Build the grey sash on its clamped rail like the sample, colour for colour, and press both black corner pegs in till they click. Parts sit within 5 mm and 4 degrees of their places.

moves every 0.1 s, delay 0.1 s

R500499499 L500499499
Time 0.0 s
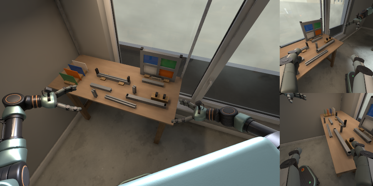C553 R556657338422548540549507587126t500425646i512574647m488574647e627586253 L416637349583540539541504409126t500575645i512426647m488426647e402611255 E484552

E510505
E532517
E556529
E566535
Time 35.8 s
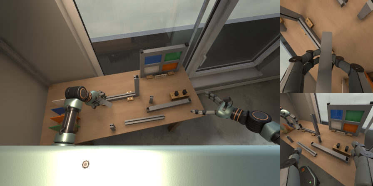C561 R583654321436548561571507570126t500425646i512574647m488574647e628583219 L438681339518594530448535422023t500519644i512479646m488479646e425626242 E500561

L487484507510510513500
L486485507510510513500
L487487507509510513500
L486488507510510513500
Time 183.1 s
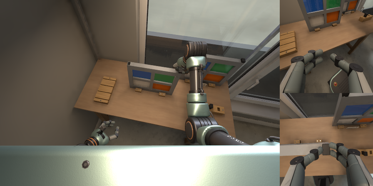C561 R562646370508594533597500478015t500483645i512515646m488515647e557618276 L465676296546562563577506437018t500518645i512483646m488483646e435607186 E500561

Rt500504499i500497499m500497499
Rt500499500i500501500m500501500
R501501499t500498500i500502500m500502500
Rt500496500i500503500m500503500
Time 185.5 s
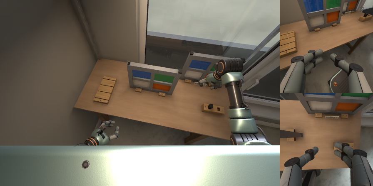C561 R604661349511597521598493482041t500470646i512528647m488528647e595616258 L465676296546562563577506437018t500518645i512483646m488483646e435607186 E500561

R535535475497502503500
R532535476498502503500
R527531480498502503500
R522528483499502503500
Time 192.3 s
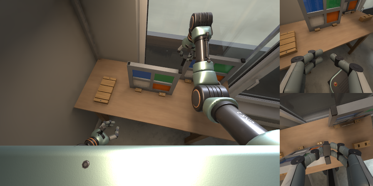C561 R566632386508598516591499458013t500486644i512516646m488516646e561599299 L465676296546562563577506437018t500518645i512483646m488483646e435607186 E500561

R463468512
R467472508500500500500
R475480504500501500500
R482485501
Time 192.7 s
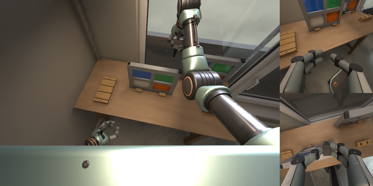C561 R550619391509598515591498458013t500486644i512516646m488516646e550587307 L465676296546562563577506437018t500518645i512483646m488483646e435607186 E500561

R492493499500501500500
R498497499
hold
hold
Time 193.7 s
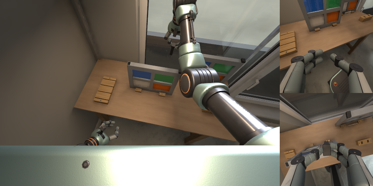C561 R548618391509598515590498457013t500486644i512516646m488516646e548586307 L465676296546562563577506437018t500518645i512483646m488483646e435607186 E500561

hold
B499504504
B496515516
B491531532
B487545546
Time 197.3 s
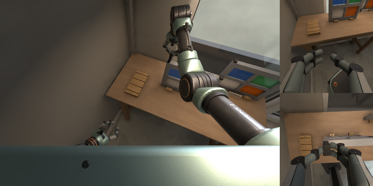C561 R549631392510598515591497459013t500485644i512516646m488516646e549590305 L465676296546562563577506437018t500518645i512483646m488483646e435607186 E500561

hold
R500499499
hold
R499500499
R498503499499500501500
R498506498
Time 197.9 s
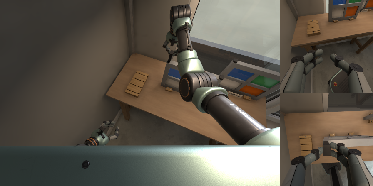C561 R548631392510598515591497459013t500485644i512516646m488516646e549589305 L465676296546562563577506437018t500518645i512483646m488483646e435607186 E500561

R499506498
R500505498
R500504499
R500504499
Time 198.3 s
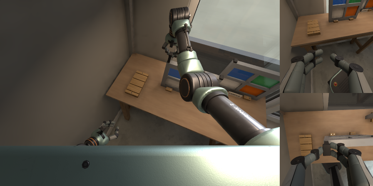C561 R548634392509599514591498459013t500485644i512516646m488516646e549590305 L465676296546562563577506437018t500518645i512483646m488483646e435607186 E500561

hold
hold
hold
R500509498
R500518498
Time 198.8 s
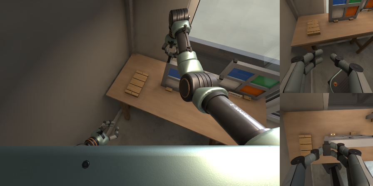C561 R548635392509599514591498459013t500485644i512516646m488516646e549590305 L465676296546562563577506437018t500518645i512483646m488483646e435607186 E500561

R501522498
R501519499
R500515499
R500510499501500500500
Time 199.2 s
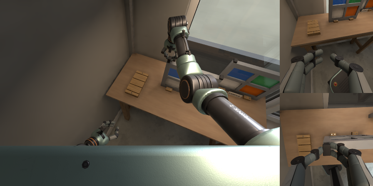C561 R548644392509599514591498459013t500485644i512516646m488516646e549591304 L465676296546562563577506437018t500518645i512483646m488483646e435607186 E500561

R500504499
hold
hold
hold
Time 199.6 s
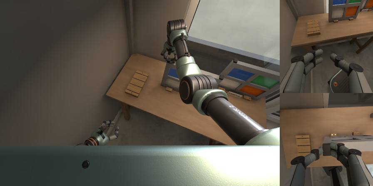C561 R548646392509599514591498459013t500485644i512516646m488516646e549591304 L465676296546562563577506437018t500518645i512483646m488483646e435607186 E500561

Rt500516493i500485494m500485494
Rt500499500i500499500m500499500
Rt500499500i500501500m500501500
Rt500498500i500503500m500503500
Ri500503500m500503500
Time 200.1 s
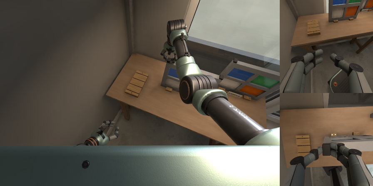C561 R548646392509599514591498459018t500483645i512517646m488517646e549591304 L465676296546562563577506437018t500518645i512483646m488483646e435607186 E500561

Rt500499500
Rt500499499m500502500
Ri500500499m500502500
R501496499500500499500i500499500
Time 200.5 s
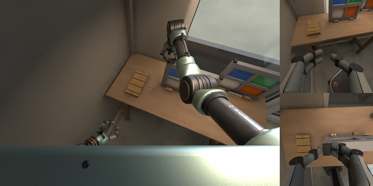C561 R548646392509599514591498459021t500481644i512520646m488519646e549591304 L465676296546562563577506437018t500518645i512483646m488483646e435607186 E500561

R501491499499501498500
R501488500499501496500t500499501i500500501
R501490501499502495500t500498501i500501500
R500494501498502495500t500499501i500499500
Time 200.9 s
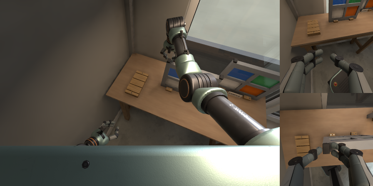C561 R548643392513598513590494458022t500480644i512519646m488520646e548590305 L465676296546562563577506437018t500518645i512483646m488483646e435607186 E500561

R500496500498501496500t500508498i500493498m500493499
R500498500499501497500t500501500i500499500m500499500
R501499499t500510497i500492498m500493498
Rt500497501i500502501m500501501
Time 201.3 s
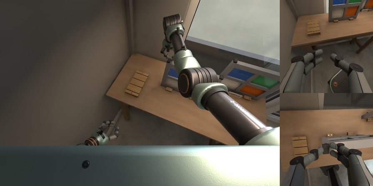C561 R548642393518598510589488456016t500484644i512516645m488517645e547586307 L465676296546562563577506437018t500518645i512483646m488483646e435607186 E500561

Rt500504499i500497499m500497499
Rt500499502i500500501m500501501
Rt500501501i500498501m500498501
Rt500501501i500498501
Rt500503501i500497501m500497501
Rm500496500
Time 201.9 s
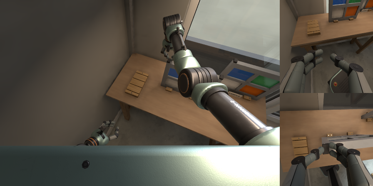C561 R548642393518598510589488456011t500486645i512513646m488515646e547585307 L465676296546562563577506437018t500518645i512483646m488483646e435607186 E500561

Rt500510496i500492497m500492497
Rt500501500i500499500m500498500
hold
R500502498t500496502
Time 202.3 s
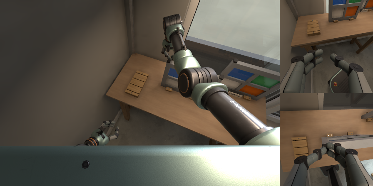C561 R548642393518598510589488456000t500493643i512508645m488509645e547585307 L465676296546562563577506437018t500518645i512483646m488483646e435607186 E500561

R500506499
R501510499
R502512499
R502516498t500498501m500499500
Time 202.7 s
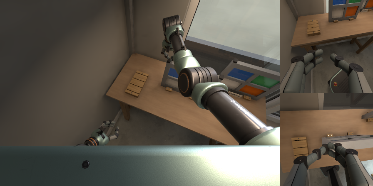C561 R548644393518598511589488456004t500490645i512510647m488511646e547585308 L465676296546562563577506437018t500518645i512483646m488483646e435607186 E500561

R502520498
R503521498t500497502m500498501
R503521499t500496502
Rt500499500i500498499m500499500
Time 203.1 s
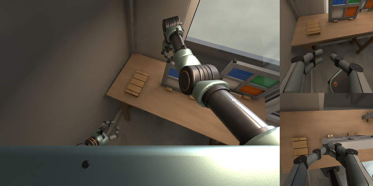C561 R549644395519598512589489456004t500491644i512510647m488512646e548584311 L465676297546562564577507437018t500518645i512483646m488483646e436608188 E500561

Rt500503499i500496498m500497499
Rt500506498i500493498m500494499
Rt500510497i500491497m500490498
Rt500515493i500489495m500485496
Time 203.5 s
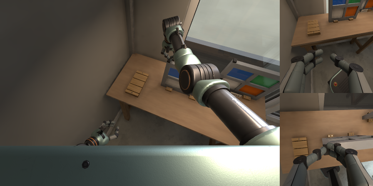C561 R549644395518598512589489456002t500492643i512507645m488514645e548583311 L465676297546562564577507437018t500518645i512483646m488483646e436608188 E500561

R503516497t500514493
R503510497t500512494i500495497m500486496
R503503497t500510495i500498499m500488497
R502496497t500503498i500504501m500493499
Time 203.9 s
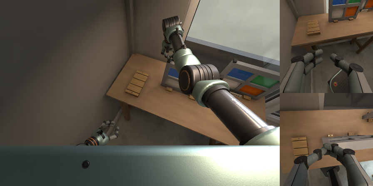C561 R548644394518598511589488456000t500493643i512501643m488514645e548584310 L465676297546562564577506437018t500518645i512483646m488483646e436607188 E500561

R502492498500500500500t500490502i500516504m500504501
Rt500485502i500520503m500509501
R500494497t500484502m500510501
Rt500491501
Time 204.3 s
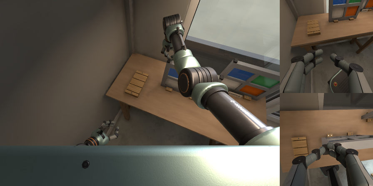C561 R548642393518598510589488456012t500485645i512513646m488516646e547585307 L465676296546562563577506437018t500518645i512483646m488483646e435607185 E500561

hold
Rm500501500
R501500499500500501500
R501500498501500502500
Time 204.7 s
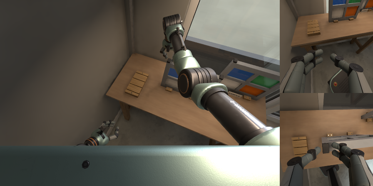C561 R548642393518598511589488456028t500476646i512522646m488522647e547586307 L465676296546562563577506437018t500518645i512483646m488483646e435607186 E500561

R501500497502499503500
R500499497502499504500
R500501496502499505500
R500503497503499506500
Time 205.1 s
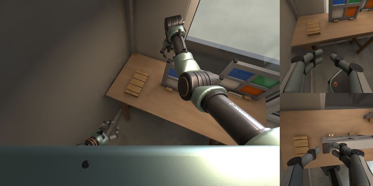C561 R548643392515598513590492457028t500476646i512522646m488522647e548589305 L465676296546562563577506437018t500518645i512483646m488483646e435607186 E500561

R501507497502499505500
R501509498501499503500
R500509498501500502500
hold
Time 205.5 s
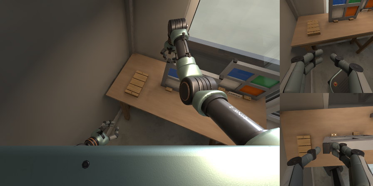C561 R548646392508599515591500458028t500476646i512522646m488522647e550593303 L465676296546562563577506437018t500518645i512483646m488483646e435607186 E500561

hold
hold
Rt500505500i500496500m500496500
hold
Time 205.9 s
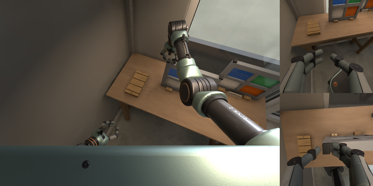C561 R548646392507598516591500458028t500476646i512522646m488522646e550593303 L465676296546562563577506437018t500518645i512483646m488483646e435607186 E500561

Rt500505500i500496500
Rt500505500i500496500m500496500
Rt500501500i500496501m500496501
Ri500496501
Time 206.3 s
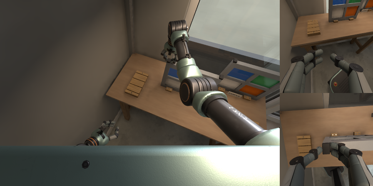C561 R548646392507598516591500458019t500482646i512517646m488519646e550593303 L465676296546562563577506437018t500518645i512483646m488483646e435607186 E500561

Ri500501500m500496501
Rm500495500
Rm500494500
Ri500499500m500499500
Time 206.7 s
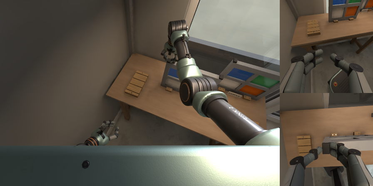C561 R548646392507598516591500457019t500481646i512517647m488516647e550593303 L465676296546562563577506437018t500518645i512483646m488483646e435607187 E500561

Rt500510497i500493498m500494498
Rt500518493i500487495m500488495
Rt500522489i500483493m500483493
Rt500521490
Rm500483493
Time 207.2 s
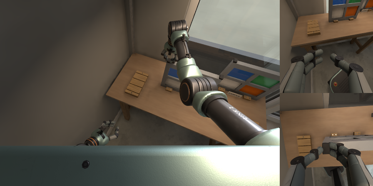C561 R548646392507598516591500458014t500484645i512515646m488515646e550593303 L465676296546562563577506437018t500518645i512483646m488483646e435607186 E500561

hold
hold
R500498499
R500496499
R500495500
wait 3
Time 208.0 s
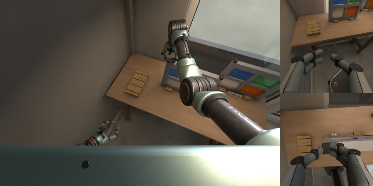C561 R548645392507598516591500458014t500484645i512515646m488515646e550593303 L465676296546562563577506437018t500518645i512483646m488483646e435607186 E500561

hold
hold
R500502499
R500505499t500515493i500488496m500487495
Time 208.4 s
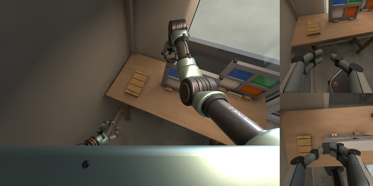C561 R548645392507598516591500458014t500484645i512515646m488515646e550593303 L465676296546562563577506437018t500518645i512483646m488483646e435607186 E500561

Rt500505498i500496499m500496499
R500501498t500499500i500501500m500501500
Rt500498500i500502500m500502500
Rt500497500i500503500m500504500
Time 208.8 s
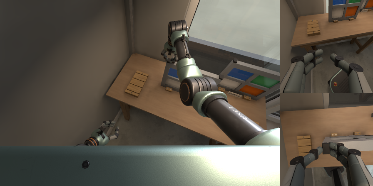C561 R548646392507598516591500457018t500481645i512516646m488516646e550593303 L465676296546562563577506437018t500518645i512483646m488483646e435607186 E500561

Rt500496500i500504500m500505500
Rt500494500i500507500m500509501
Rm500509501
Rm500509501
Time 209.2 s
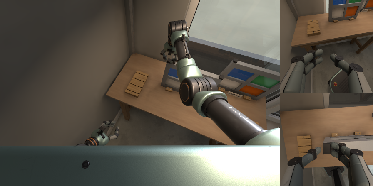C561 R548646392507598516591500458027t500477645i512521646m488519645e550593303 L465676296546562563577506437018t500518645i512483646m488483646e435607186 E500561

Rm500508501
Rm500507501
R501500499
R501493499m500505502
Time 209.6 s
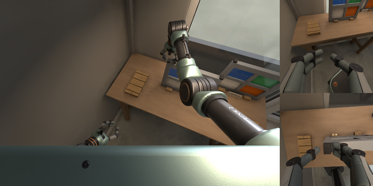C561 R548646392507598516591500457032t500475645i512524646m488525646e550593303 L465676296546562563577506437018t500518645i512483646m488483646e435607186 E500561

R501484499
R503477497502500500500m500499501
R505478492505500500500t500497500i500503500m500499499
R509481486508500501500t500489500i500511500m500507499
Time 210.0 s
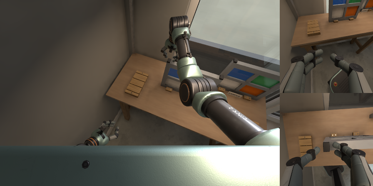C561 R549639391507598519590502457035t500474645i512524646m488528647e549596301 L465676296546562563577506437018t500518645i512483646m488483646e435607186 E500561

R513483481510500501500t500482500i500519500m500515499
R517482476511500501500
R519483473511500501500t500490500i500510500
R521482472511500501500m500504500
